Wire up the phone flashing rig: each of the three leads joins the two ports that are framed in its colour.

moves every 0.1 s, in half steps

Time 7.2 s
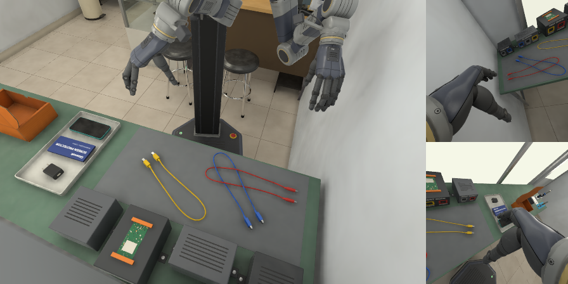C551 R461604382505600497405504468096t515488623i521606624m504606625r487607622l472604602e511583459 L574612387492599493507508599096t515512623i521394624m504394625r487393622l472396602e580622465

R498500503 L498498503
Le492504494
L499498502e479508485
Le472510480
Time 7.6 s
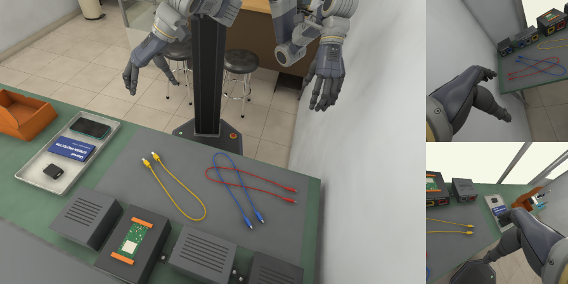C551 R461604382505600498405504468096t515488623i521606624m504606625r487607622l472604602e511583459 L574612387491599493507508599096t515512623i521394624m504394625r487393622l472396602e578623464

Le469510481
Le471508482
R499498502 Le477506484
hold
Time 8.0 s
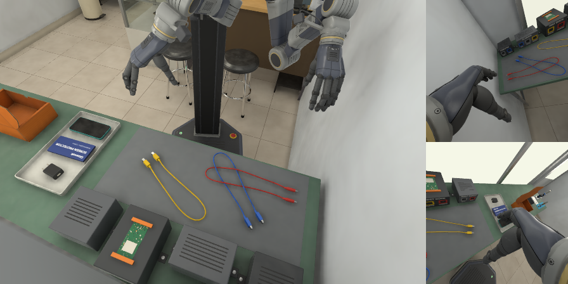C551 R461604382505600498405504468096t515488623i521606624m504606625r487607622l472604602e511583459 L574612387491599493507508599096t515512623i521394624m504394625r487393622l472396602e572624460

hold
L495498504498502499500
L473498510496508499500
L447498516491516499500
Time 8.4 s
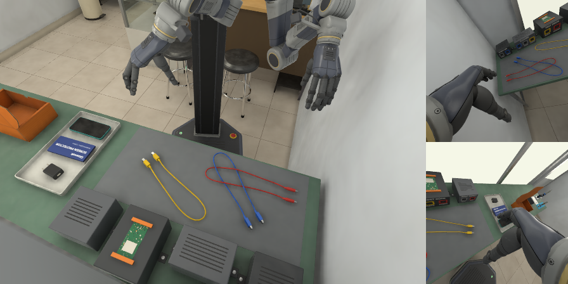C551 R461604382505600498405504468096t515488623i521606624m504606625r487607622l472604602e511583459 L571612388491599491511510599096t515512623i521394624m504394625r487393622l472396602e570625461

L426498522487524498500
L416498526484530499500
L413498530484532499500
L414498528485530497500
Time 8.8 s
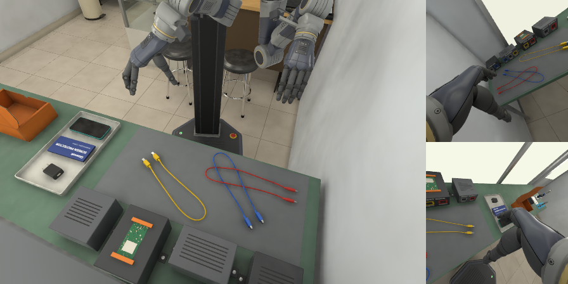C551 R461604382505600498405504468096t515488623i521606624m504606625r487607622l472604602e511583459 L553612393490598482533521592096t515512623i521394624m504394625r487393622l472396602e558628467

L425498523487526498500
L437498520490522500500
L464498514494512501500
L487498505497504500500
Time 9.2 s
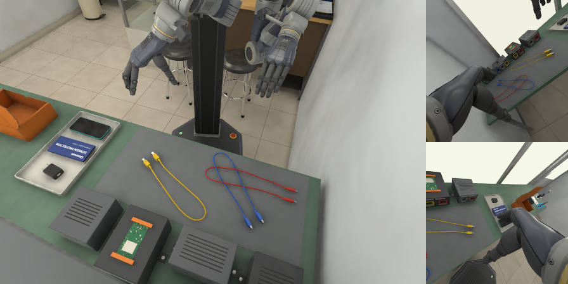C551 R461604382505600498405504468096t515488623i521606624m504606625r487607622l472604602e511583459 L542612396488597477545526586096t515512623i521394624m504394625r487393622l472396602e549629473

hold
hold
hold
hold
L498500503
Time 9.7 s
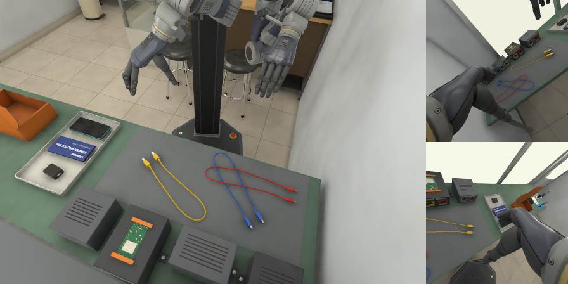C551 R461604382505600498405504468096t515488623i521606624m504606625r487607622l472604602e511583459 L542612396488596477545526585096t515512623i521394624m504394625r487393622l472396602e549629473

L497500505
hold
hold
L499498502
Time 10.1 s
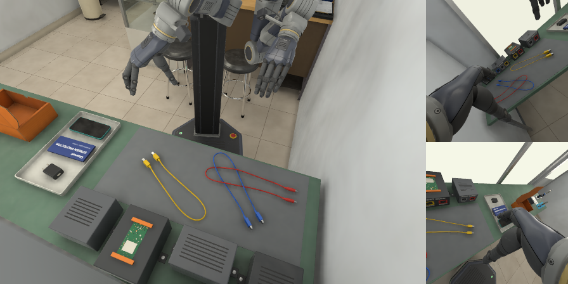C551 R461604382505600498405504468096t515488623i521606624m504606625r487607622l472604602e511583459 L542612396488596477545526585096t515512623i521394624m504394625r487393622l472396602e549629474

hold
B502502498
B506510493
B513521485
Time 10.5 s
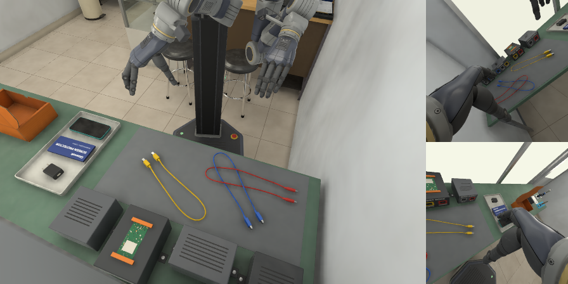C551 R461604381506600497405505469096t515488623i521606624m504606625r487607622l472604602e512583458 L542611394488596477546526585096t515512623i521394624m504394625r487393622l472396602e550629472

B520531477
B526539471
B530545466
B534549462
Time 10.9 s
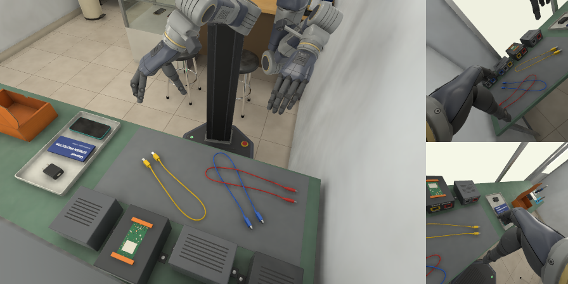C551 R469604372505600497402504478096t515488623i521606624m504606625r487607622l472604602e525583445 L551612377485596478554526580096t515512623i521394624m504394625r487393622l472396602e564629456

B535552461
R496500502 B535552461
B533549463
B530544466
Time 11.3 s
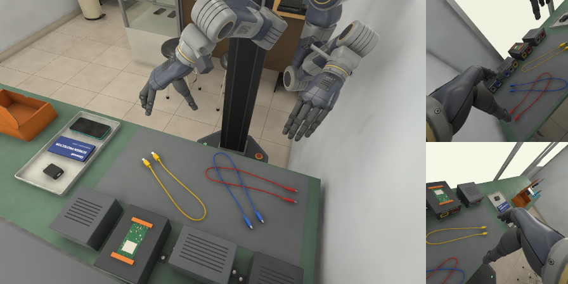C551 R476604359504600497401504490096t515488623i521606624m504606625r487607622l472604602e540583425 L559612354483597480563526573096t515512623i521394624m504394625r487393622l472396602e581629431

B526538471
B520530476
B514521484
B507511492
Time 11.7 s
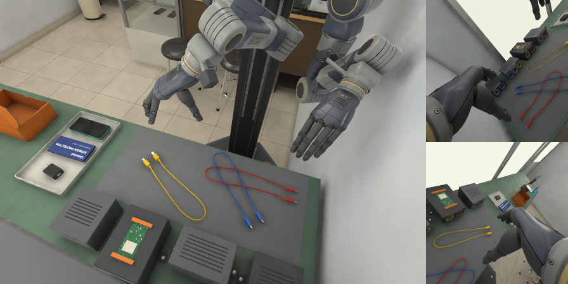C551 R479604351504600496400504497096t515488623i521606624m504606625r487607622l472604602e549583412 L561612341482597481567526569096t515512623i521394624m504394625r487393622l472396602e589629415

hold
hold
hold
hold
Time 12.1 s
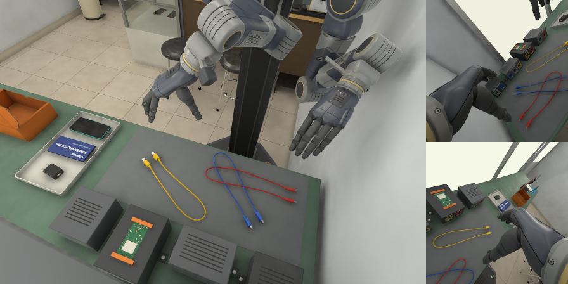C551 R478604353504600496400504497096t515488623i521606624m504606625r487607622l472604602e549583412 L560611343482596481568526569096t515512623i521394624m504394625r487393622l472396602e589629414

hold
hold
hold
hold
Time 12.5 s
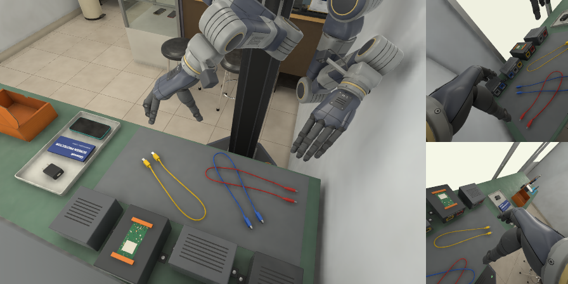C551 R479604352504600496400504497096t515488623i521606624m504606625r487607622l472604602e549583411 L561612342482597481567526569096t515512623i521394624m504394625r487393622l472396602e590629414

hold
Lm500502500
Li498500500m500519499r500511501l500502501
Li496500500m500544485r500542494l502524507
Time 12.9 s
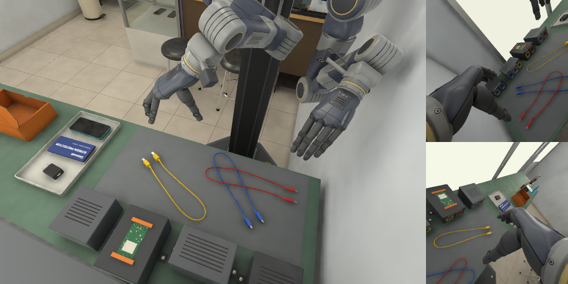C551 R479604352504600496400504497096t515488623i521606624m504606625r487607622l472604602e549583411 L561612342482596481567526569096t515512623i520394624m504407625r487401622l472398603e590629414

Li495500500m501555462r502563467l506554496
Lm502541456r503550448l507561468
Li498500500m502517469r502523457l505538455
Lm501504488l501511465
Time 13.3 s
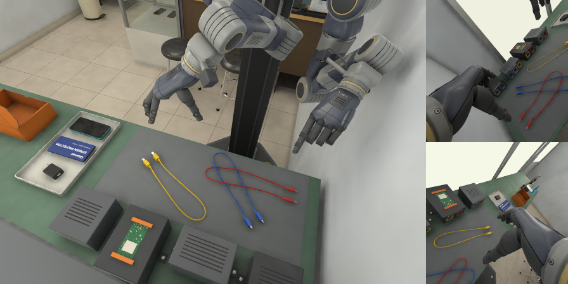C551 R479604352504600496400504497096t515488623i521606624m504606625r487607622l472604602e549583411 L561612342482596481567526569071t515512623i516395624m506456579r490460572l479463570e590629414

Lm500501494l500500486
Lt500499500i500501500m500500496r500499495l500499494
R498486499 L482504505503500502500t500491501i500509501
R495464494 L457512509507502505500t500487501i500511501
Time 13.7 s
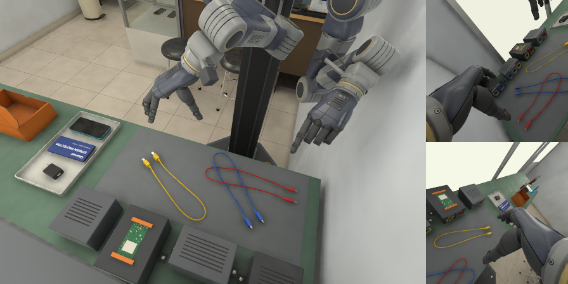C551 R479602351504600496400504497096t515488623i521606624m504606625r487607622l472604602e549582411 L558612342480597483567526569063t515507624i516401625m506456575r490460567l478461560e590629414

R494444488 L433520512511502505500t500485501i500515501m500500499
R490432486 L416526515514502508500t500487500i500514500
R491422484e495446465 L408530516516502509500t500487500i500513500
R493418483e492438463 L407530518518504510500t500486500i500512500
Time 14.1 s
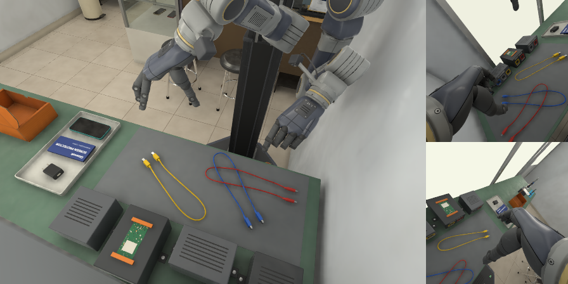C551 R477586347504600496400504497096t515488623i521606624m504606625r487607622l472604602e548573404 L539619345475597495567521571037t515490624i516418625m506456574r490460566l478461560e589629416

R493418483e488442465 L406530519516504511500t500487500i500512500
R493422483e484448467 L405530517516502511500t500490500i500512500
R493432485e483450471 L405532517516502511500t500491500i500512500
R494442488 L405534517516502511500t500491500i500504500
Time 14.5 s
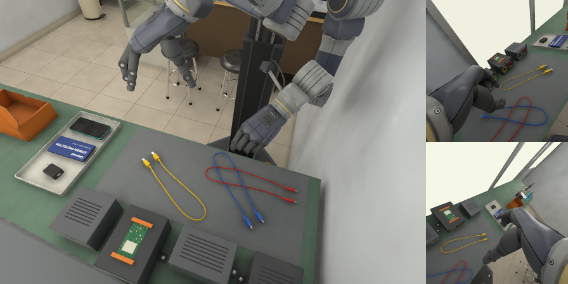C551 R476570343504600496400504497096t515488623i521606624m504606625r487607622l472604602e545561397 L518626349467594508567517572017t515476624i516433625m506457574r490460566l478461560e592629412

R495460494 L406536515516502509500t500495500i500505500
R497482498 L408538516516502509500t500496500
R499496502 L408538516516502511500t500495499i500506499l501500499
L409540514516502511500t502479493i503520493m500500498r500500497l501500498
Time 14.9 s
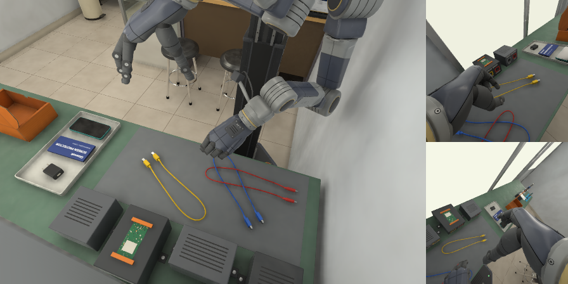C551 R475567342504600496400504497096t515488623i521606624m504606625r487607622l472604602e543557395 L497635353461590521568513572007t515469624i516438625m506457574r490460566l479461560e594628401

L409542514515502510500t501492498i501508498m500500499r500500499l500500499
L411544516515502510500t501486495i502514495m500500497r500500498l500499498
L412546514516502511500t499510503i498489503m500500502r500500502l500500501e479484443
L412548514516502511500i498489503m500500502
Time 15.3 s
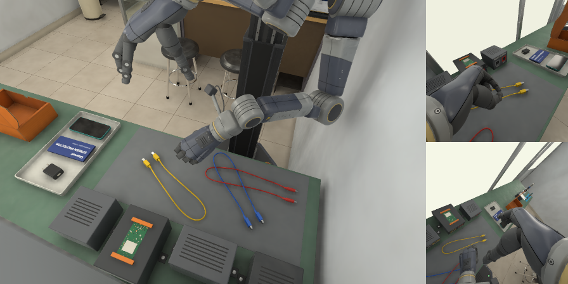C551 R475567342504600496400504497096t515488623i521606624m504606625r487607622l472604602e544557395 L477645357456584533569508572000t516463622i517444623m506457573r490460565l479461559e590626388

L413548512515502510500
L413548512515502510500
L416548512515502510500
L420548513515500510500
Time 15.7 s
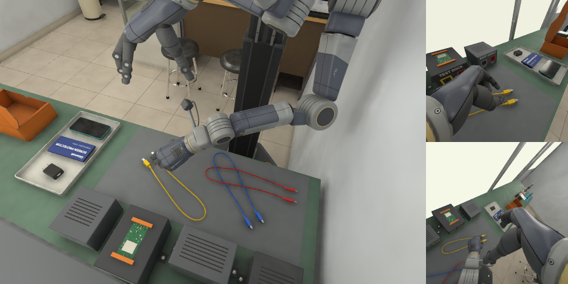C551 R475567342504600496400504497096t515488623i521606624m504606625r487607622l472604602e544557395 L458656360451576543570505571008t515470624i516437625m506456574r490460566l479461560e579621378

L433548509511500508500
L447546506510500507500
L464540502505500506500
L484536499
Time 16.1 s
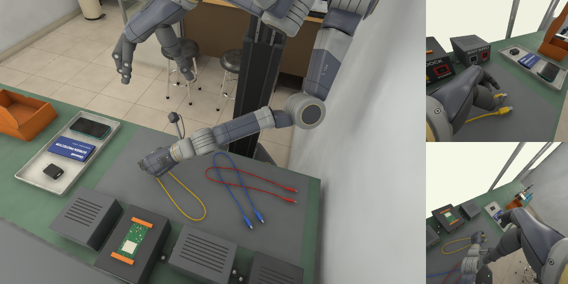C551 R475567342504600496400504497096t515488623i521606624m504606625r487607622l472604602e544557395 L448666362449571548571503570008t515470624i516437625m506456574r490460566l479461560e568616374

L497526498
L500510500500498500500
hold
hold
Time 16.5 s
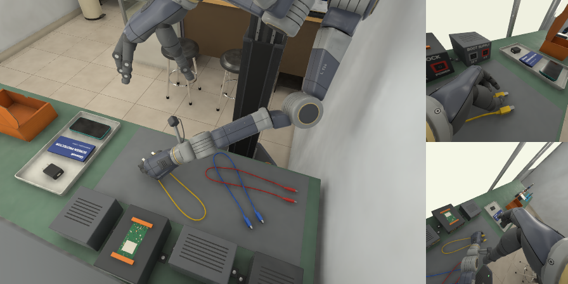C551 R475567342504600496400504497096t515488623i521606624m504606625r487607622l472604602e544557395 L447668362448571548570503571008t515470624i516437625m506456574r490460566l479461560e566616374

hold
hold
R502500504 L502496501
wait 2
R500498503 L500500503
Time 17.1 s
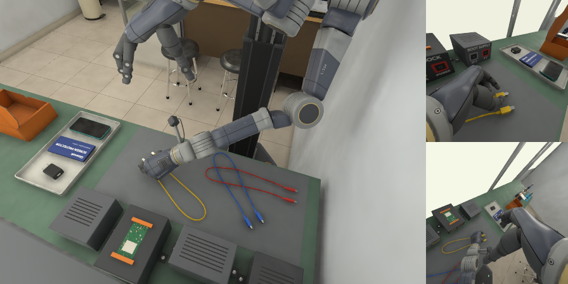C551 R476567343504600496400504497096t515488623i521606624m504606625r487607622l472604602e544557395 L448668361448571548570503571008t515470624i516437625m506456574r490460566l479461560e566616374

L500510503
L503520502499502502500
L503524502
L500520503
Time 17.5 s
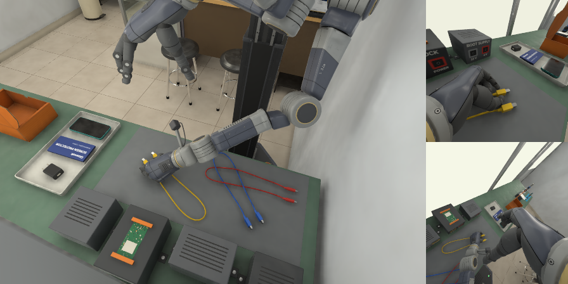C551 R475567343504600496400504497096t515488623i521606624m504606625r487607622l472604602e544557395 L448673362448571548571504570008t515470624i516437625m506456574r490460566l479461560e565616375

L500510503
L502502501
Lt499500500
hold
Lt498497500i500503500
Lt498496500
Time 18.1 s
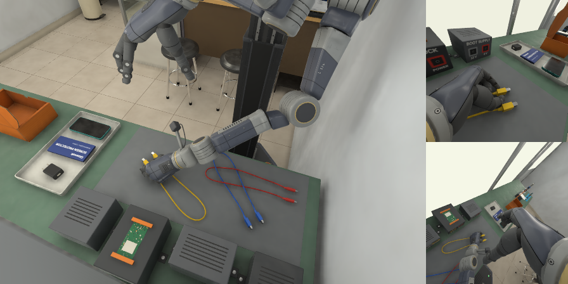C551 R476567343504600496400504497096t515488623i521606624m504606625r487607622l472604602e544557395 L448674361448571548571504570008t516470624i516438625m506456574r490460566l479461560e565616376

Li500504500
Lt498495500i500504500
Lt498495500i500504501
Lt498494499i500504500
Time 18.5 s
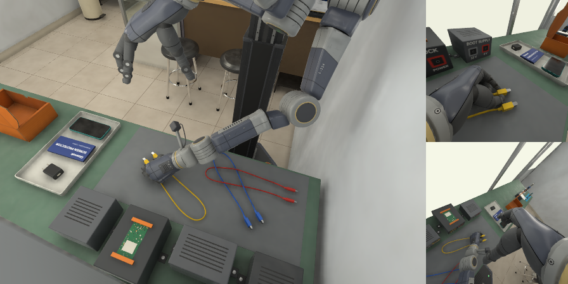C551 R476567343504600496400504497096t515488623i521606624m504606625r487607622l472604602e544557395 L448673361448571548571504570004t517468625i516442626m506456574r490460566l479461560e565616376

Lt499495499i501502499
Lt499491497i501507497m500500498r500500498l500500499
Lt499487496i502511496m500500497r500500497l501500497
Lt499486496i502511496m500500497
